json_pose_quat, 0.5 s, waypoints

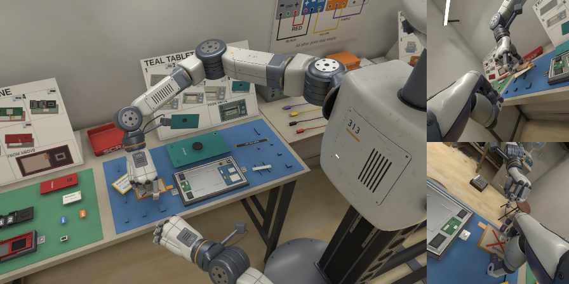R 548 -299 56, 0 0 -100, 0 100 0, 33, tips 15 14 109, 16 79 109, 6 45 63, -11 43 56, -22 42 51. L 548 -147 54, 35 -54 -76, -41 65 -65, 0, tips 21 -44 80, 17 -48 125, 6 -43 74, -10 -41 66, -22 -39 60. Base. Camera 587 273 772, -28 -67 -69, -92 39 0
{"right": {"position": [0.548, -0.299, 0.056], "rotation": [0.001, 0.002, 1.000, 0.000], "gripper": 0.033, "thumb": [0.015, 0.014, 0.109], "index": [0.016, 0.079, 0.109], "middle": [0.006, 0.045, 0.063], "ring": [-0.011, 0.043, 0.056], "little": [-0.022, 0.042, 0.051]}, "left": {"position": [0.548, -0.147, 0.054], "rotation": [0.097, -0.260, 0.902, -0.330], "gripper": 0.000, "thumb": [0.021, -0.044, 0.080], "index": [0.017, -0.048, 0.125], "middle": [0.006, -0.043, 0.074], "ring": [-0.010, -0.041, 0.066], "little": [-0.022, -0.039, 0.060]}, "base": [0.000, 0.000, 0.000]}

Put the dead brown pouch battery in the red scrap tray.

{"right": {"position": [0.564, -0.357, 0.057], "rotation": [-0.001, 0.264, 0.964, 0.000], "gripper": 0.018, "thumb": [0.015, 0.019, 0.108], "index": [0.016, 0.073, 0.108], "little": [-0.021, 0.042, 0.051]}, "left": {"position": [0.549, -0.147, 0.053], "ring": [-0.010, -0.040, 0.066]}}
